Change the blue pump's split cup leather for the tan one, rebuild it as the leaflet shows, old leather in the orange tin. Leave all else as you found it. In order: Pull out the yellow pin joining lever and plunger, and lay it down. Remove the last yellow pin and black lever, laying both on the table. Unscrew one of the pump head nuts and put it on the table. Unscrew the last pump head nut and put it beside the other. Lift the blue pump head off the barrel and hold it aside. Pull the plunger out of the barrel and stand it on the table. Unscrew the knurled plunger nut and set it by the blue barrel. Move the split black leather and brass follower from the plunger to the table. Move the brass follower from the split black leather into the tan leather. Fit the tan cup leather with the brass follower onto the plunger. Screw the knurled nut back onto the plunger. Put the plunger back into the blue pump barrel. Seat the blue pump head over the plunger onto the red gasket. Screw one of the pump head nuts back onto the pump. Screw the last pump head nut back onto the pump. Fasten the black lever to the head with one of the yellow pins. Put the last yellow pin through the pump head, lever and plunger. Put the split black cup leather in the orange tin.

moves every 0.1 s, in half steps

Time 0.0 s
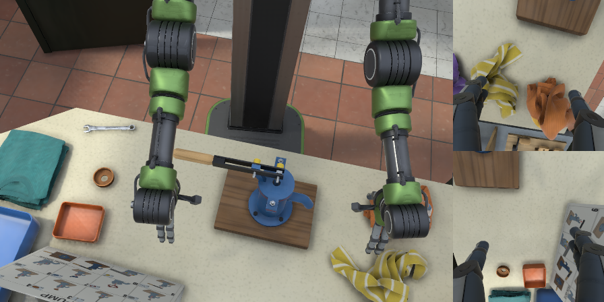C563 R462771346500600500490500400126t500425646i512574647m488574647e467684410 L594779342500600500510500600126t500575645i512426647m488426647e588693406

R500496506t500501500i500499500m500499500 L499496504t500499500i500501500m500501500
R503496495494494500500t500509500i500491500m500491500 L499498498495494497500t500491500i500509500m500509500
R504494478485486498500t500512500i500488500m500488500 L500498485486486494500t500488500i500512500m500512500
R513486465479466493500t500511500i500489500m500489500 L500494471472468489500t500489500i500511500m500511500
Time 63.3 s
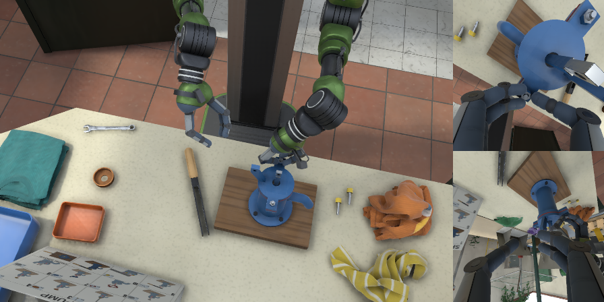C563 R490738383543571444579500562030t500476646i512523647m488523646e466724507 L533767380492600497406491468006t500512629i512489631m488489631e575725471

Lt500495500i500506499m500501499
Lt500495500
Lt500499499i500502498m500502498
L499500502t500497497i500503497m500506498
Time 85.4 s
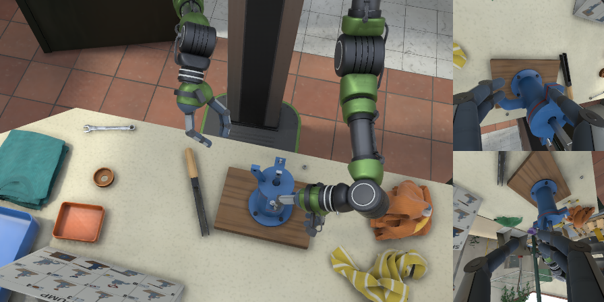C563 R490738383543571444579500562030t500476646i512523647m488523646e466724507 L540768344470595508408469525070t500542646i512454646m488454646e575705421

L508502521t500502500
L504500522t500503500
L500500521t500503500
L495500518t500504500
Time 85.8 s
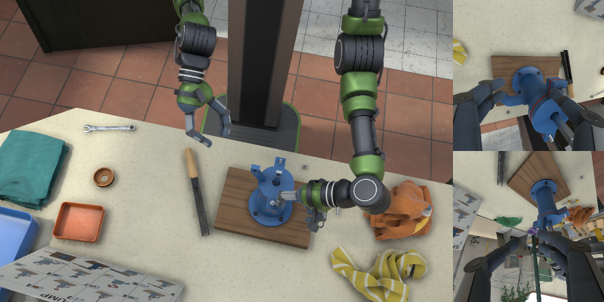C563 R490738383543571444579500562030t500476646i512523647m488523646e466724507 L541768347470595508408469526071t500543645i512454646m488454646e576707424

L492500517
L488500516t500505500
L484500515t500506500
L481500514t500508500
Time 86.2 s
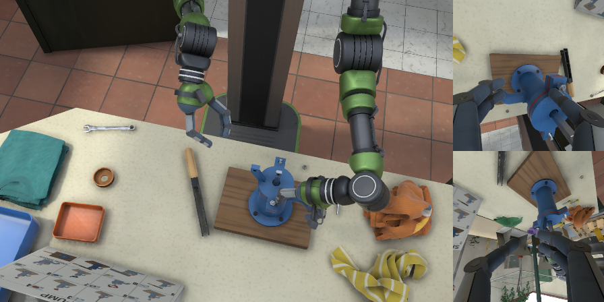C563 R490738383543571444579500562030t500476646i512523647m488523646e466724507 L541768349470595508408469525070t500542645i512454646m488454646e575709426

L478500509t500509500
L479500500t500509500
L479498493
L482498489
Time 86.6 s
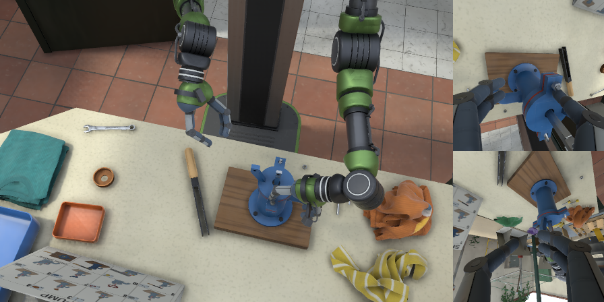C563 R490738383543571444579500561030t500476646i512523647m488523646e466724507 L538768350470595509409469526078t500550645i512454646m488454646e574709426

L486498487
L490498488t500499500
L495498489t500497500
L499498488t500496500
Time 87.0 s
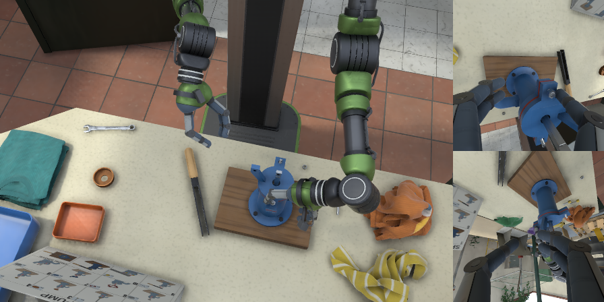C563 R490738383543571444579500561030t500476646i512523647m488523646e466724507 L536768348470595509409469526080t500552645i512454646m488454646e573708424

L501496487t500496500
L504496486t500495500
L507498488t500494500
L511500488
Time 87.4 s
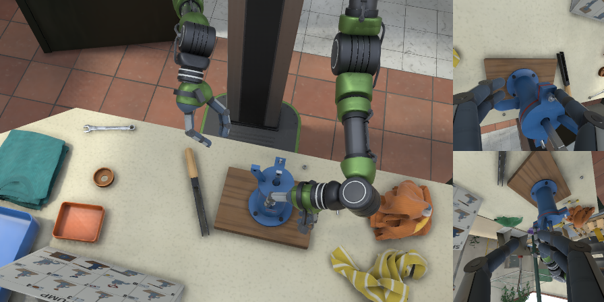C563 R490738383543571444579500561030t500476646i512523647m488523646e466724507 L536768345470595508409469526079t500551645i512454646m488454646e573706421

L515500494t500493500
L518500497t500493501
L520500503
L519500507
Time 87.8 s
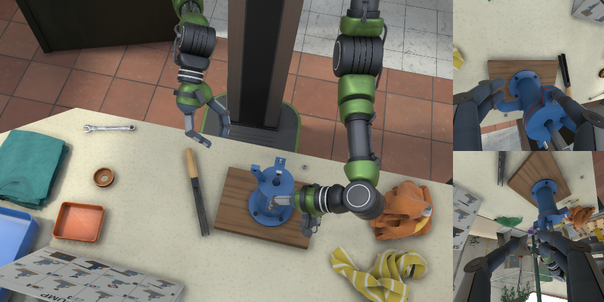C563 R490738383543571444579500561030t500476646i512523647m488523646e466724507 L538768344470595508408469525075t500546646i512454646m488454646e574705420

L518500511500502500500t500496500
L515500515
L512500519t500499500
L508500521
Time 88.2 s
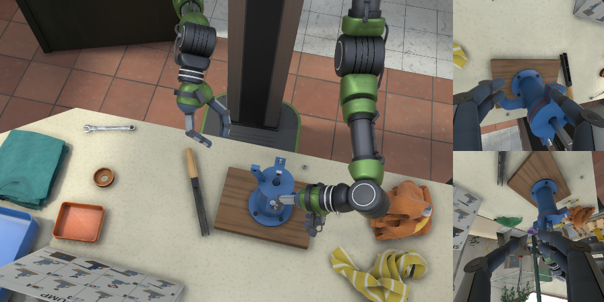C563 R490738383543571444579500562030t500476646i512523647m488523646e466724507 L540768344470595508408469525071t500543646i512454646m488454646e575705421

L504500522t500502500
L502500520
L499500519t500503500
L495500518t500504500
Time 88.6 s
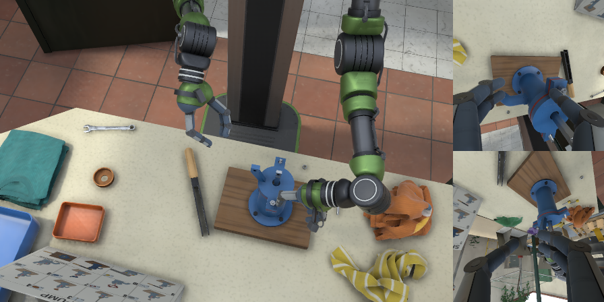C563 R490738383543571444579500562030t500476646i512523647m488523646e466724507 L541768347470595508409469526071t500542646i512454646m488454646e576707424

L490500517t500505500
L487500518t500506500
L484500515t500507499
L480500510t500508499
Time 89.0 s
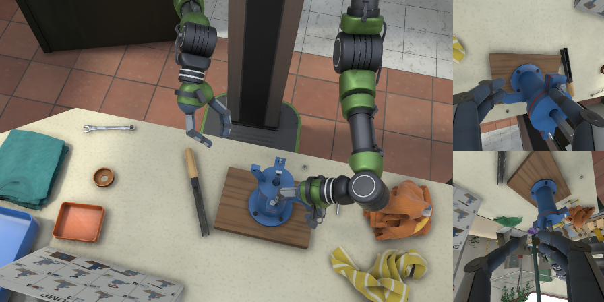C563 R490738383543571444579501562030t500476646i512523647m488523646e466724507 L541768349470595509409469526071t500543645i512454646m488454646e575709426

L478500504t500508499
L479498498t500507500
L481498493t500507500
L484498488
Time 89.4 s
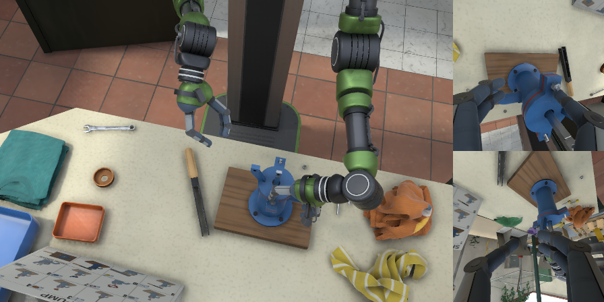C563 R490738383543571444579500561030t500476646i512523647m488523646e466724507 L538768350470595509409469527079t500550645i512454646m488454646e574709426

L488498487
L492496488t500499501
L497498488t500497501
L499498488t500496501
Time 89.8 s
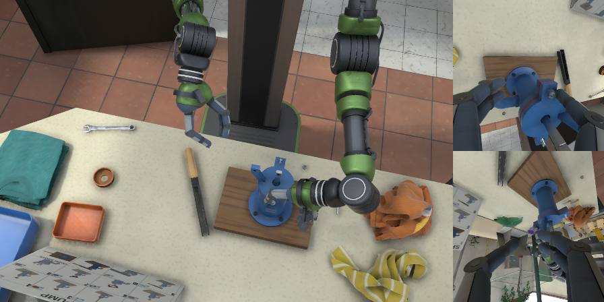C563 R490738383543571444579500561030t500476646i512523647m488523646e466724507 L536768347470595509409469526081t500552645i512454646m488454646e573707424

L502498487t500495500
L505498488t500494500
L509498487t500493500
L514498490t500493500
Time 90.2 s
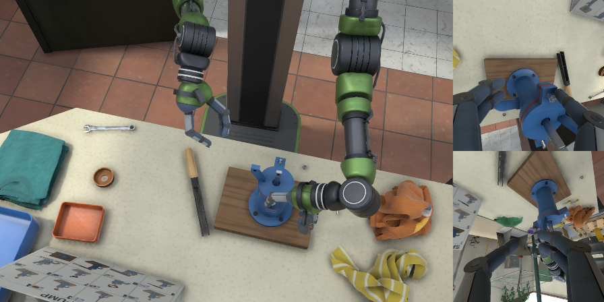C563 R490738383543571444579500561030t500476646i512523647m488523646e466724507 L536768345470595509409469526079t500551645i512454646m488454646e573705421

L517498493t500493500
L518498497t500492500
L520500503
L519500509t500494500
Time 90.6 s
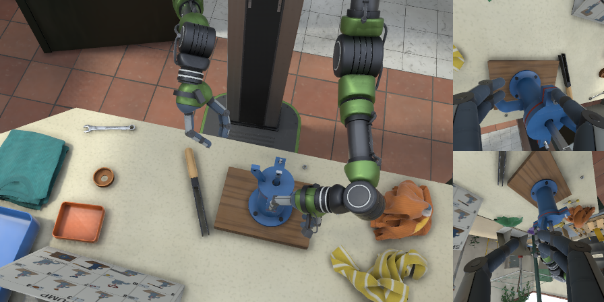C563 R490738383543571444579500561030t500476646i512523647m488523646e466724507 L538768344470595508408469526074t500545645i512454646m488454646e574704420

L517500514
L513500517
L510500520t500500501
L507500519t500501500
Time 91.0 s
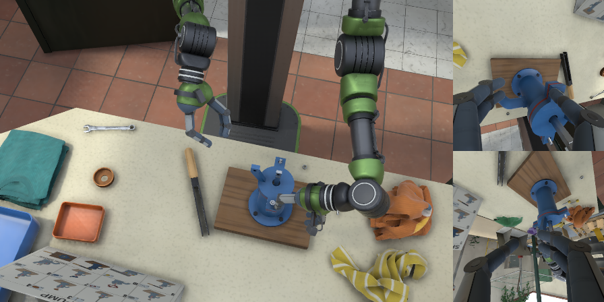C563 R490738383543571444579500562030t500476646i512523647m488523646e466724507 L541768345470595508409469526071t500543645i512454646m488454646e575706422

L503500518t500502500
L501500518t500502500
L497500518t500503500
L495500518
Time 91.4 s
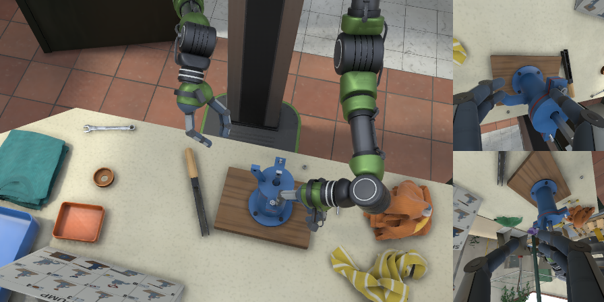C563 R490738383543571444579500562030t500476646i512523647m488523646e466724507 L541768347470595508409469526072t500543645i512454646m488454646e576708424

L490500517t500504500
L485500515t500505500
L481500512t500506500
L481498506
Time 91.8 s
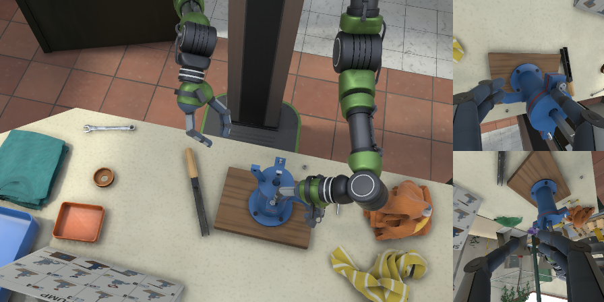C563 R490738383543571444579501562030t500476646i512523647m488523646e466724507 L540768350470595509409469526074t500545645i512454646m488454646e575709426

L481498499t500505500
L482498495
L485498492
L486498489t500499500
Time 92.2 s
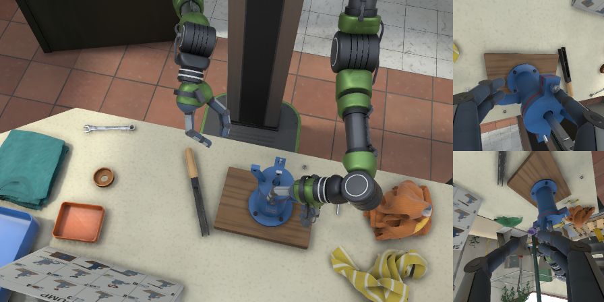C563 R490738383543571444579500561030t500476646i512523647m488523646e466724507 L537768350470595509409469527079t500551645i512454646m488454646e574709426

L490496488
Lt500497500
Lt500496500
L500498500t500495500
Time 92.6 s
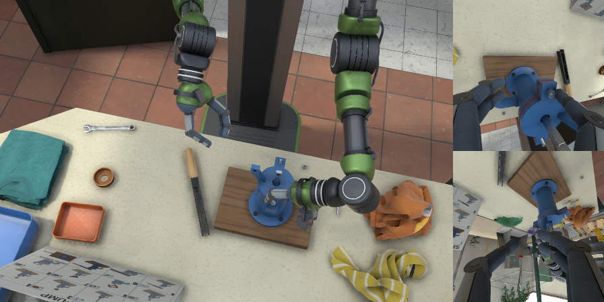C563 R490738383543571444579500561030t500476646i512523647m488523646e466724507 L536768348470595509409469526079t500550645i512454646m488454646e573708424

hold
Lt500494500
hold
Lt500498500i500504497m500504497
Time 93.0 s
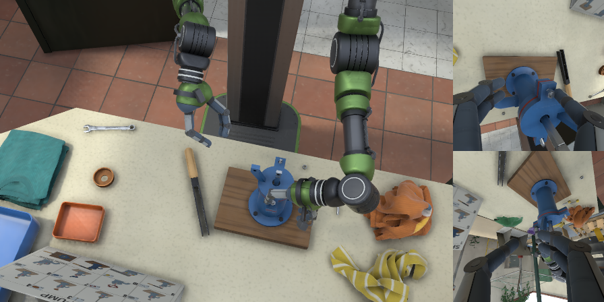C563 R490738383543571444579500561030t500476646i512523647m488523646e466724507 L536768348470595509409469526078t500549645i512454646m488454646e573707424

L497496503t500499500i500512486m500512486
L491490505t500500501i500513485m500513485
L487480506i500511488m500511488
L487468506499498498500i500510495m500510495
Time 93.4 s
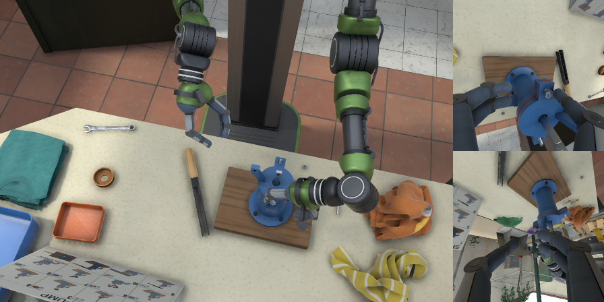C563 R490738383543571444579500562030t500476646i512523647m488523646e466724507 L535767348470595508409469526063t500549646i512469632m488469632e573708424

L487470506498498494500t500501500i500510499m500510499
L486476508497496490500i500512500m500512500
L484486509497496488500t500499500i500500499m500500499
L481490507496494487500t500492500i500500499m500501499
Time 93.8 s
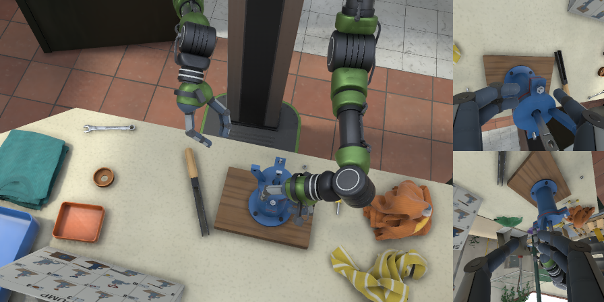C563 R490738383543571444579500562030t500476646i512523647m488523646e466724507 L533763349474596507407473525053t500550646i512479631m488480631e572709427

L481494507496494487500t500495499i500505500m500505500
L481496507496494487500t500489488i500504500m500505500
L481496507496494487500t500489483i500504500m500505500
L481496507496494485500t500489486i500503500
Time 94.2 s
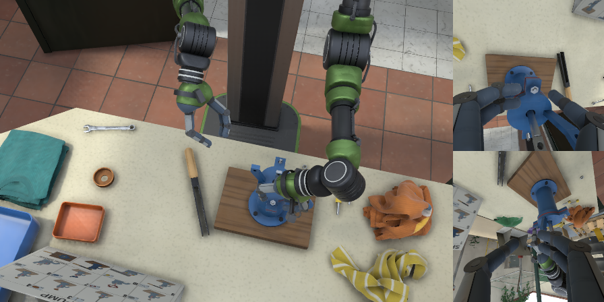C563 R490738383543571444579500561030t500476646i512523647m488523646e466724507 L530763349481598504404481522038t500537637i512482630m488483631e570711429

L479496508496494485500t500489493m500502500
L481496507496494485500t500489498
L483500507499496488500t500488499
L487506506497496490500t500495499i500501500m500501500
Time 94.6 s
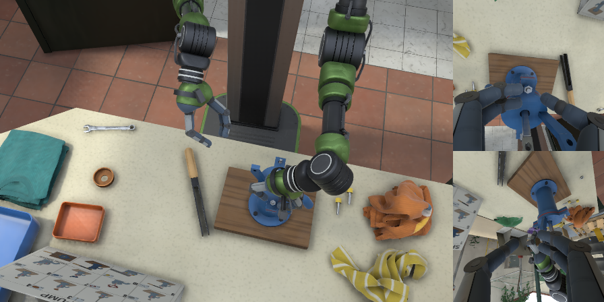C563 R490738383543571444579500561030t500476646i512523647m488523646e466724507 L527762350489599502403489520023t500524630i512484630m488484630e567711431

L491512505498498494500t500497498i500503499m500503499
L495516504t500495500i500500501m500500501
L499520502t500496500m500499500
L501520502t500496501i500499500
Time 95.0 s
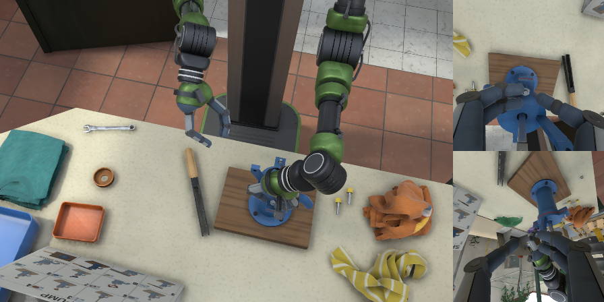C563 R490738383543571444579500561030t500476646i512523647m488523646e466724507 L526765350492600501402492519016t500518629i512485631m488485631e566711431

L501516502t500499499i500501499m500501499
Lt500499501i500500499m500499500
Lm500500501
Lt500498501i500503501m500503501
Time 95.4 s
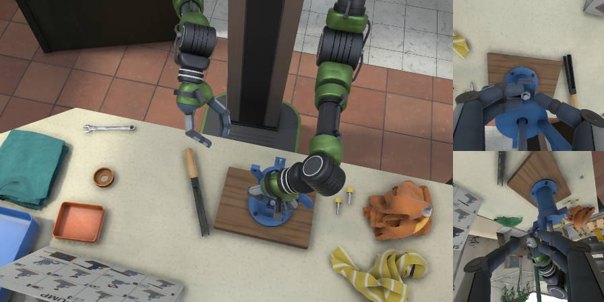C563 R490738383543571444579500562030t500476646i512523647m488523646e466724507 L526767350492600501402492519015t500517629i512485630m488485630e566711431

Lt500495500i500504501m500505500
Lt500495500i500505501m500506500
Lt500495500i500505500m500506500
Lt500495500i500506500m500505500
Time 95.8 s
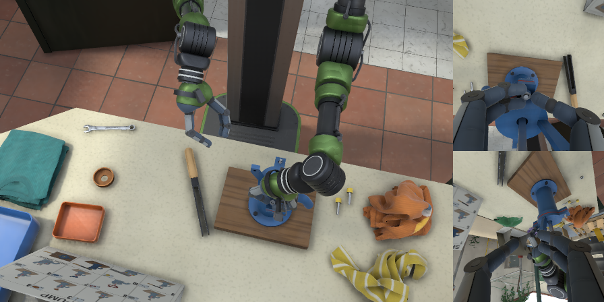C563 R490738383543571444579500562030t500476646i512523647m488523646e466724507 L526767350492600501402492519005t500512630i512489631m488490631e566711431

Lt500495500i500501500m500506500
Lt500499499i500502499m500502499
Lt500496497i500504497m500504497
Lt500493494i500507495m500506495
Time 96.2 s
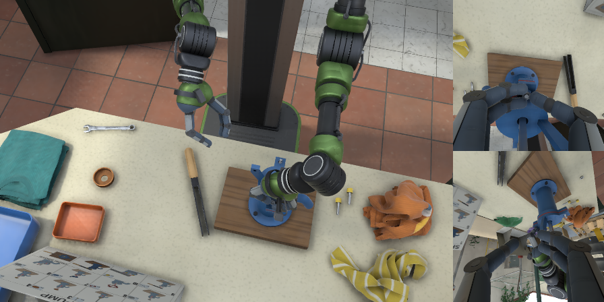C563 R490738383543571444579500562030t500476646i512523647m488523646e466724507 L526767350492600501402492519002t500510630i512490632m488491632e566711431

Li500508495m500507495
Li500508495m500508495
L499498502t500495498m500507496
L499494502
L499492502
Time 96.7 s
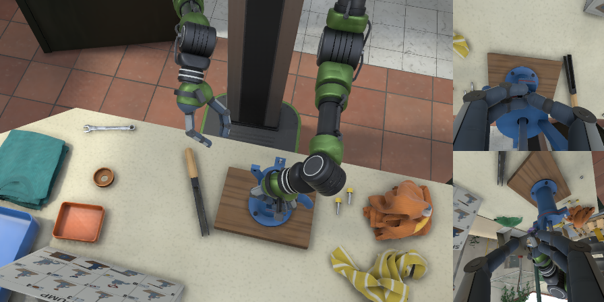C563 R490738383543571444579500562030t500476646i512523647m488523646e466724507 L526767350492600501402492519000t500507627i512491631m488492631e566711431

L499490502
L499482502
L499474502
L499466502
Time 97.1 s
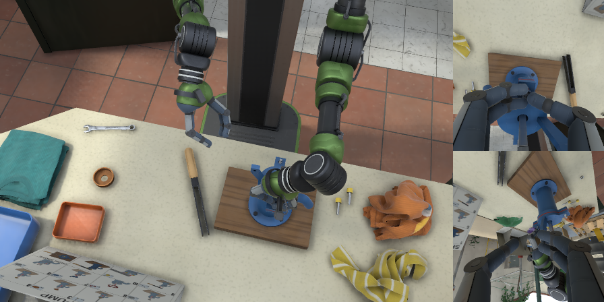C563 R490738383543571444579500562030t500476646i512523647m488523646e466724507 L526765350492600501402491519000t500507628i512491631m488492631e566712431

L499464502
L501472502
hold
hold
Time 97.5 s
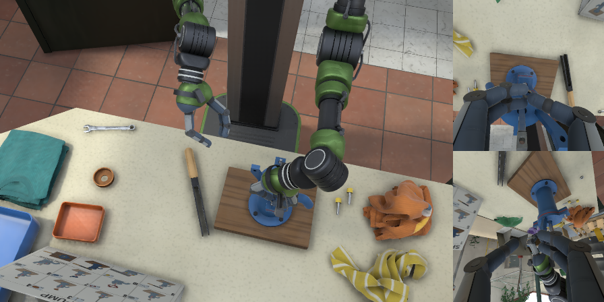C563 R490738383543571444579500561030t500476646i512523647m488523646e466724507 L526760350492600501402492519000t500507628i512491631m488492631e566711431

hold
Lt500494496i500507496
hold
L503498503500498500500
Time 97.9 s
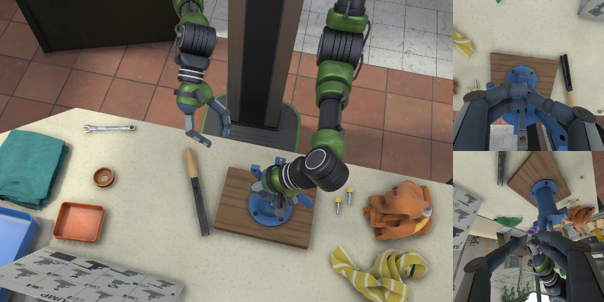C563 R490738383543571444579500561030t500476646i512523647m488523646e466724507 L526760350492600501402492519000t500507628i512491631m488492631e566711431

L516494506500488500500
L536492508500474500500
L562490513500454500500
L582486518500438500500
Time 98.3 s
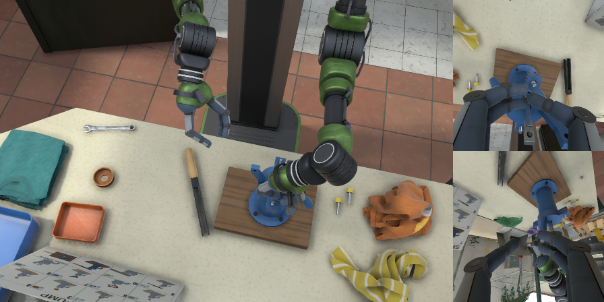C563 R490738383543571444579500562030t500476646i512523647m488523646e466724507 L532759351492600500400492504000t500507628i512491631m488492631e568713434

L592486538500438500500
L591488561500448500500
L579492592500466500500
L569496615
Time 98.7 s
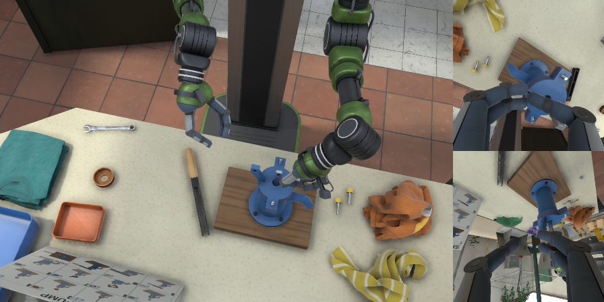C563 R490738383543571444579500562030t500476646i512523647m488523646e466724507 L546758361491600498403491477000t500507628i512491631m488492631e574720448

L564500629
L568504632
L577510628
L585516619
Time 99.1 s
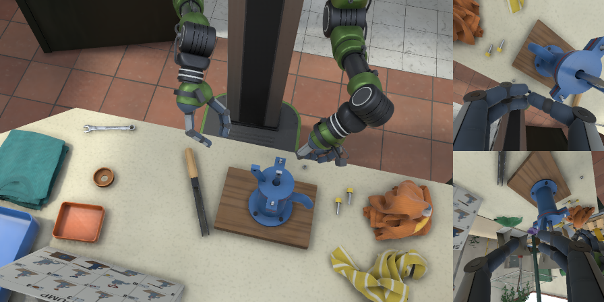C563 R490738383543571444579500562030t500476646i512523647m488523646e466724507 L557758380492600497404491475000t500507628i512491631m488492631e577724468

L587528608
L584542594
L570564576
L552586556
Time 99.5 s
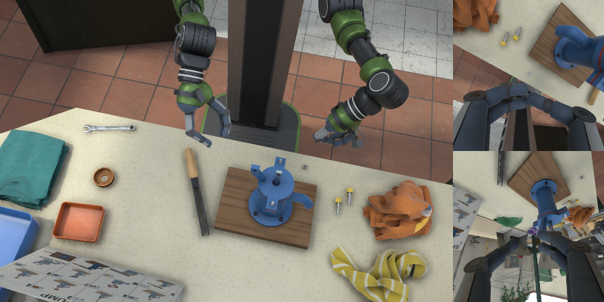C563 R490738383543571444579500562030t500476646i512523647m488523646e466724506 L569766394491600497404491475000t500507628i512491631m488492631e576725483

L531610535
L516628518
L505640509
L502646506
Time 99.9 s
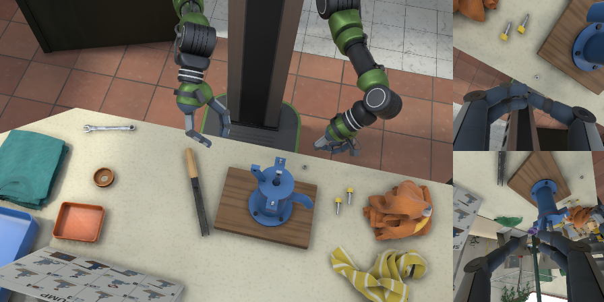C563 R490738383543571444579500561030t500476646i512523647m488523646e466724506 L572786397491600498403491475000t500507628i512491631m488492631e575725487

L499648504
L499648504
L499634502
L499614502
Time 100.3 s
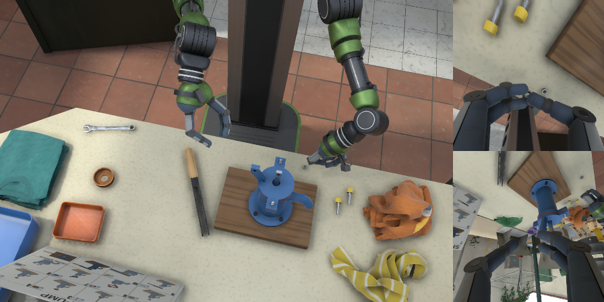C563 R490738383543571444579500561030t500476646i512523647m488523646e466724506 L572808397491600498403491475000t500507628i512491631m488492631e576725483

L499582502
L499552502
L499532502
L501520502
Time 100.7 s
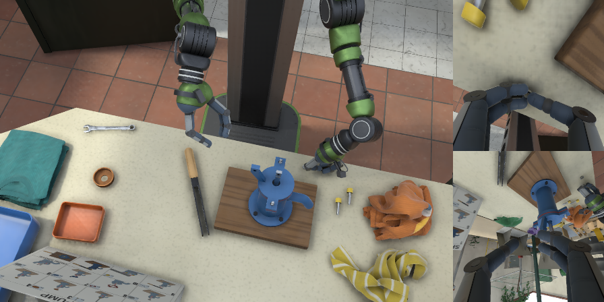C563 R490738383543571444579500561030t500476646i512523647m488523646e466724506 L572817398492600498403492476000t500507628i512491631m488492631e576725479

L501514502
Li500506497m500505497
Lt500498499i500502499m500502499
Lt500501500i500499500m500499500
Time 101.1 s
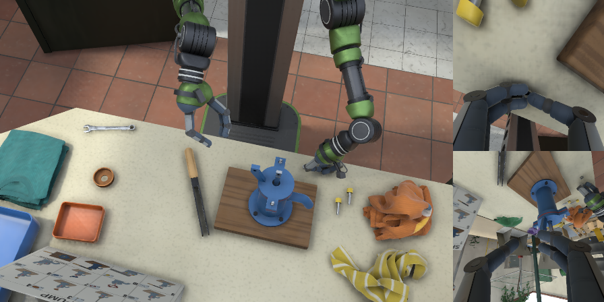C563 R490738383543571444579500562030t500476646i512523647m488523646e466724507 L572819398492600498403492476000t500507628i512491631m488492631e577725478

Lt500502500i500498500m500498500
Lt500504500i500496500m500496500
Lt500505500i500495500m500495500
Lt500510502i500493500m500492500
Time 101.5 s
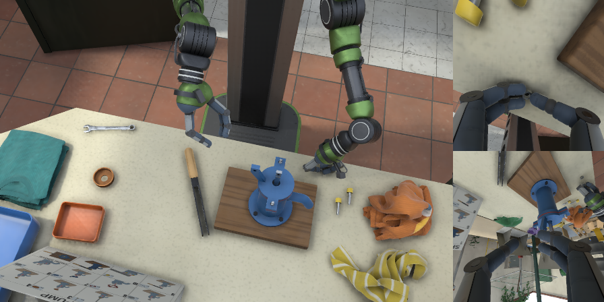C563 R490738383543571444579500561030t500476646i512523647m488523646e466724506 L572819398492600498403492476007t500512627i512487631m488488631e577725478

Lt500509502i500494500
Lt500505502i500495500
Li500496500m500498500
L501498502t500503500i500495499m500496499
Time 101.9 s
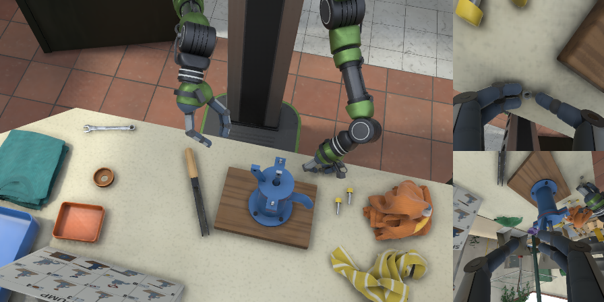C563 R490738383543571444579500561030t500476646i512523647m488523646e466724506 L572819398492600498403492475019t500518630i512481631m488483631e577725478

L501488502t500511500i500489500m500486499
L501472502t500519507i500482507m500480507
L501444502t500517508i500486507m500485507
L501414502t500511506i500490506m500490506
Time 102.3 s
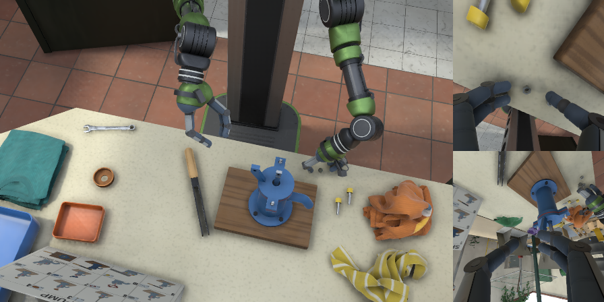C563 R490738383543571444579500562030t500476646i512523647m488523646e466724506 L572814397492600498403492475054t500536636i512465637m488465637e576725480

L501386502m500496503
L501366502t500504504i500495505m500496505
L494356495t500512508i500493507m500493507
L486354489t500518507i500481507m500481507
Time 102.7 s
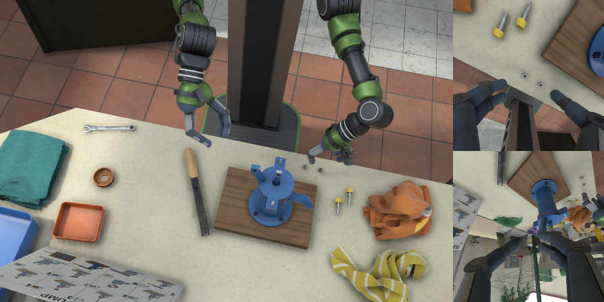C563 R490738383543571444579500562030t500476646i512523647m488523646e466724506 L572794397492600497403492475072t500546643i512457643m488457643e575725485

L475354478t500519504i500485504m500484504
L464356471i500485502m500485502
L458358464
L453360461
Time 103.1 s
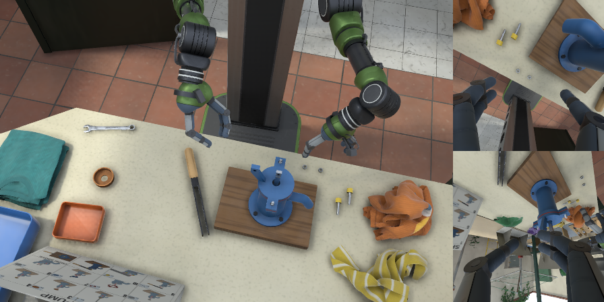C563 R490738383543571444579500561030t500476646i512523647m488523646e466724506 L567771392492600498403492475105t500561645i512440647m488439647e576725484

L449364461m500499500
L444372458
L432390451502494499500
L419410444501486498500
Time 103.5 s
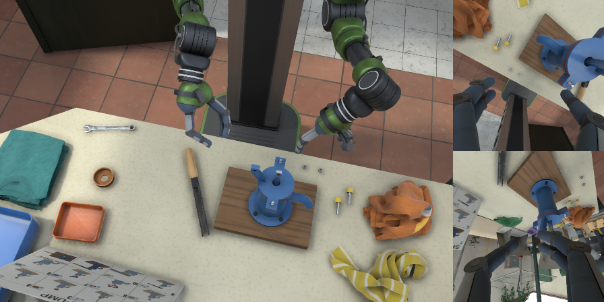C563 R490738383543571444579500561030t500476646i512523647m488523646e466724506 L558752385493600498404492474106t500561645i512439647m488439647e577725474

L404436436503476495500
L391456432502468493500
L381476428504462493500
L379490429502462491500
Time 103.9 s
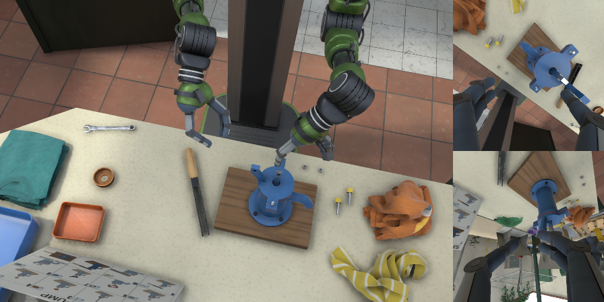C563 R490738383543571444579500561030t500476646i512523647m488523646e466724507 L541746374497600500409497458106t500562645i512439647m488439647e574723462

L399522440502468493500
L427552457501478496500
L458572477
L481572491
